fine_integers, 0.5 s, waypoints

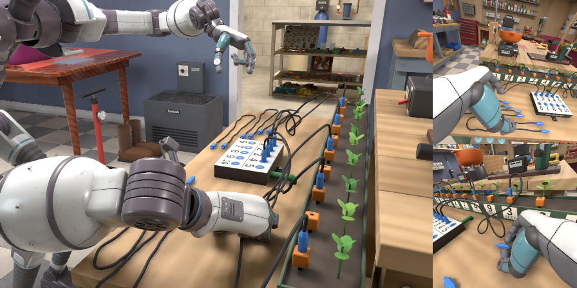R 904 -278 0, -17 62 -76, 96 28 1, 7, tips 26 37 133, 26 76 135, 9 54 93. L 691 286 192, 18 -62 -76, -96 -28 0, 50, tips 21 -9 153, 21 -106 154, 8 -54 93. Base. Camera 1084 -857 409, -35 86 -37, 93 37 0
90449,-27812,-28,-15156,-20252,-5660,744,2554,3713,13300,2644,7589,13519,858,5404,9266,69132,28649,19221,20924,-15669,7695,5028,2134,-942,15345,2125,-10600,15437,817,-5421,9288,0,0,0

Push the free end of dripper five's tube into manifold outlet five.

90471,-27784,-238,-15146,-20264,-5674,0,2355,4285,13298,2734,6621,13526,857,5377,9251,69176,28642,19196,20925,-15667,7690,4977,2188,-960,15318,2128,-10606,15439,814,-5373,9250,-6,3,-3
